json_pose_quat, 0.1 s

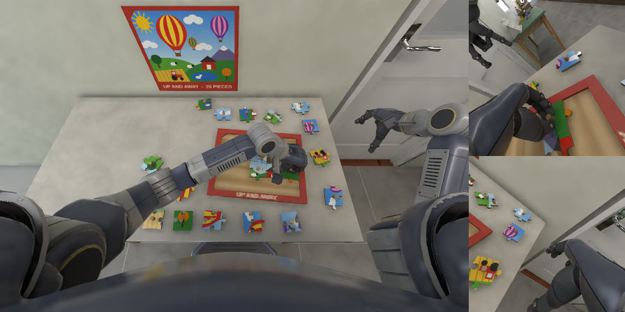R 442 -434 135, 0 0 -100, 100 0 0, 96, tips 15 -9 124, 24 104 125, 6 104 126, -10 39 74, -21 37 70. L 362 -202 31, 2 -6 -100, -8 99 -7, 5, tips 15 -38 124, 24 -59 125, 6 -57 125, -9 -41 61, -21 -40 55. Base. Head 0 62. Camera 97 -2 636, 47 0 -88, 0 -100 0
{"right": {"position": [0.442, -0.434, 0.135], "rotation": [0.001, -0.707, -0.707, 0.001], "gripper": 0.096, "thumb": [0.015, -0.009, 0.124], "index": [0.024, 0.104, 0.125], "middle": [0.006, 0.104, 0.126], "ring": [-0.010, 0.039, 0.074], "little": [-0.021, 0.037, 0.070]}, "left": {"position": [0.362, -0.202, 0.031], "rotation": [0.011, -0.039, 0.999, -0.033], "gripper": 0.005, "thumb": [0.015, -0.038, 0.124], "index": [0.024, -0.059, 0.125], "middle": [0.006, -0.057, 0.125], "ring": [-0.009, -0.041, 0.061], "little": [-0.021, -0.040, 0.055]}, "base": [0.000, 0.000, 0.000], "head": [0.001, 1.082]}

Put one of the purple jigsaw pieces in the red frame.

{"right": {"thumb": [0.015, -0.012, 0.123], "index": [0.024, 0.105, 0.125], "middle": [0.006, 0.106, 0.126], "ring": [-0.010, 0.039, 0.070], "little": [-0.020, 0.038, 0.063]}, "left": {"gripper": 0.000, "thumb": [0.015, -0.040, 0.123], "index": [0.023, -0.057, 0.125], "middle": [0.006, -0.055, 0.124], "ring": [-0.010, -0.041, 0.062]}}
